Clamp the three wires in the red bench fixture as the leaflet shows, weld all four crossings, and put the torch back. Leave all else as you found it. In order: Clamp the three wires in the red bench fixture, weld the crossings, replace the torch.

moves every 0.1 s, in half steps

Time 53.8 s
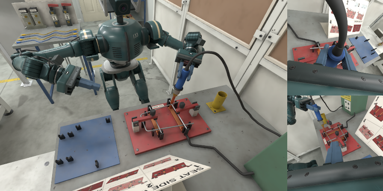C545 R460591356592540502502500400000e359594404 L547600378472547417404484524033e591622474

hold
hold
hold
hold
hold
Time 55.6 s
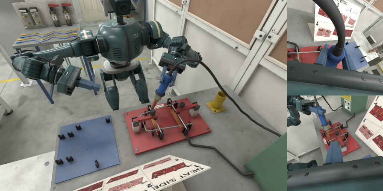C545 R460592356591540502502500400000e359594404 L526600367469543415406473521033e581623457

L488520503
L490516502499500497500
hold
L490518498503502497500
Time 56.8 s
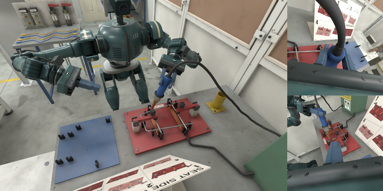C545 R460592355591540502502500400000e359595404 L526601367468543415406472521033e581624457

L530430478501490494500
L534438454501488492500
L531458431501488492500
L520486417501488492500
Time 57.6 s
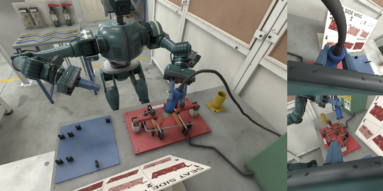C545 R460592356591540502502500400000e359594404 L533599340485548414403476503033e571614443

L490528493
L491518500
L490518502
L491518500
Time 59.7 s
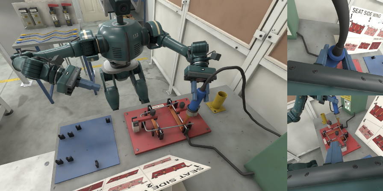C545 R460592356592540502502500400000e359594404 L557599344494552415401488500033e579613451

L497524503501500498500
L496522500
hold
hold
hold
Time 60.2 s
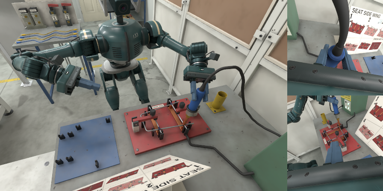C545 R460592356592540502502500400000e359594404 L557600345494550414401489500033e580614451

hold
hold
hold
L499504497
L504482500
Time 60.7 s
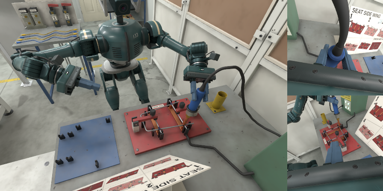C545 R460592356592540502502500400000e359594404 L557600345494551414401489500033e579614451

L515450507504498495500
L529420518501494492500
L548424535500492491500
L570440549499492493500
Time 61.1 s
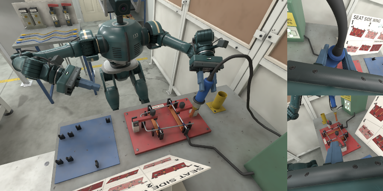C545 R460592356592540502502500400000e359594404 L563588348499553415400492496033e581605451

L580458560499494493500
L580472565499494493500
L581486568501494494500
L581494569501496494500
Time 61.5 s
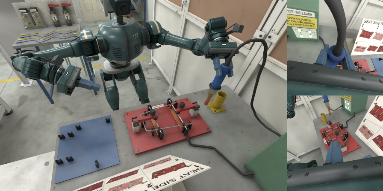C545 R460592356592540502502500400000e359594404 L579582360505553415401495491033e589604463

L582498570501496494500
L583502568501496494500
L581504568501494494500
L577506563501494494500
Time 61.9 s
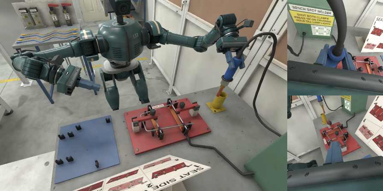C545 R460592356592540502502500400000e359594404 L598583375509554416401498488033e595606478

L556506547
L533506528499498497500
L514502513
L504496506501498498500
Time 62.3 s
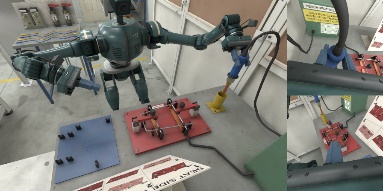C545 R460592356592540502502500400000e359594404 L609586384512554416401500486033e597607485

L498494504
hold
L499496502499500497500
L499494502
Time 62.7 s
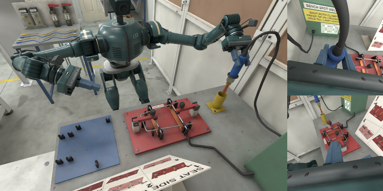C545 R460592356591540502502500400000e359594404 L609586384512554417401500486033e597607485

L497502503
L497518503
L498538504
L500554504
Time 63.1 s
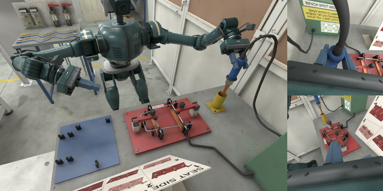C545 R460592356592540502502500400000e359594404 L609590384512554416401501486033e597609488

L498560504
L498560504
L498554504
L499544502
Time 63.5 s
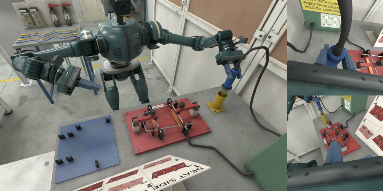C545 R460592356592540502502500400000e359594404 L609605385513553416401501485033e597614495

L497534501
L499528502
L498524504
L498518504
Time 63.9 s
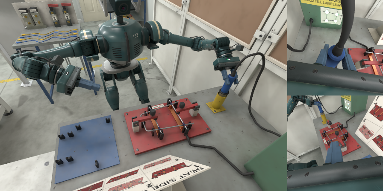C545 R460592356592540502502500400000e359594404 L609613385513554417401501485033e597616498

L499510502
hold
hold
L500508500500502500533
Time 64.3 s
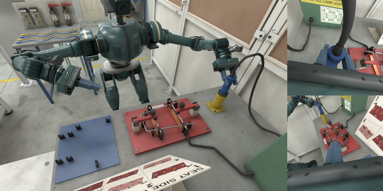C545 R460592356592540502502500400000e359594404 L609614385513553416401501486033e597616498

L500510500
hold
L499502506
L496500523
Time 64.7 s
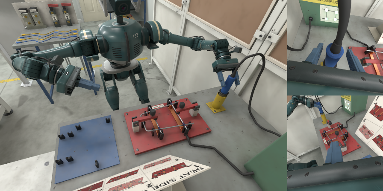C545 R460592356592540502502500400000e359594404 L608615386512553416401501486066e597616499

L493498541
L486494560
L480488574
L468476580
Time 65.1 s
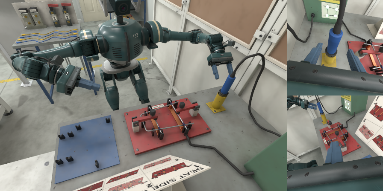C545 R460592356592540502502500400000e359594404 L605613400513553416401502486066e597610514

L456468577501500503500
L461472561
L473480540
L486490520
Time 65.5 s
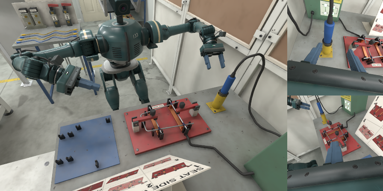C545 R460592356592540502502500400000e359594404 L598607411513553416401501485066e593596530

hold
hold
hold
R500500500500498500540
R500500500500498500540
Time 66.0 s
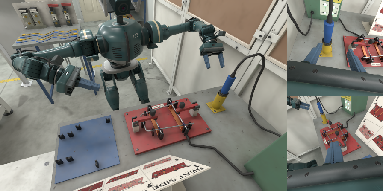C545 R460592356592540503503500400004e359594404 L597607412512553416401501486066e593595531

R500500500500500500540
R500500500500502500540
R500500500500500500540
R500500500500500500535
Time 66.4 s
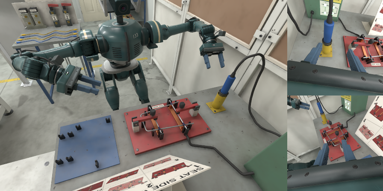C545 R460592356592540503503500400040e359594404 L597607412512553416401501486066e593595531

hold
hold
hold
hold
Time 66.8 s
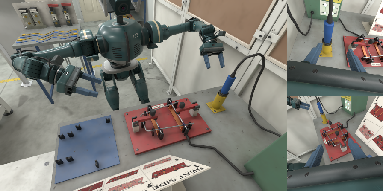C545 R460592356592540502503500400066e359594404 L597607412512553416401501486066e593595531

hold
hold
hold
hold
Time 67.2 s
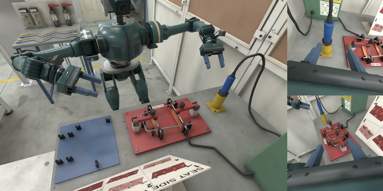C545 R460592356592540502503500400066e359594404 L597607412512553416401501486066e593595531

hold
hold
hold
hold
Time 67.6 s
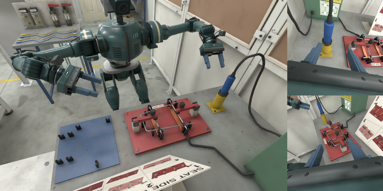C545 R460592356592540502502500400066e359594404 L597607412512553416401501486066e593595531

done
